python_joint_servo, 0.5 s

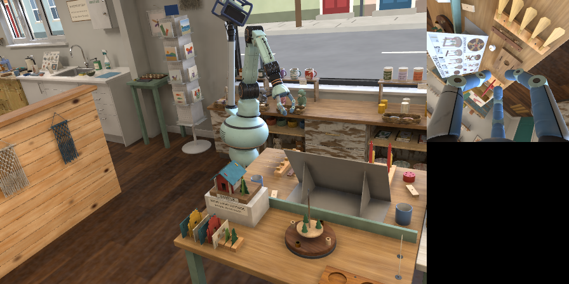R joints 94 6 116 21 25 -146, -24 -535 292, 0 -57 -82, 79 50 -35, 29, tips 0 -22 147, 20 11 147, -19 11 147. Torso joints 282. Base. Camera -823 -2130 987, 21 88 -42, 95 -29 -14
arm.servo_j([1.646, 0.112, 2.016, 0.364, 0.432, -2.550])
arm.gripper.move(0.029)
arm.move_thumb(0.000, -0.022, 0.147)
arm.move_index(0.020, 0.011, 0.147)
arm.move_middle(-0.019, 0.011, 0.147)
torso.move(0.282)
base.move(0.000, 0.000, 0.000)

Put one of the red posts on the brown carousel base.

arm.servo_j([1.645, 0.113, 2.015, 0.359, 0.431, -2.544])
arm.move_index(0.020, 0.011, 0.146)
arm.move_middle(-0.020, 0.012, 0.147)
base.move(0.130, -0.087, -0.270)
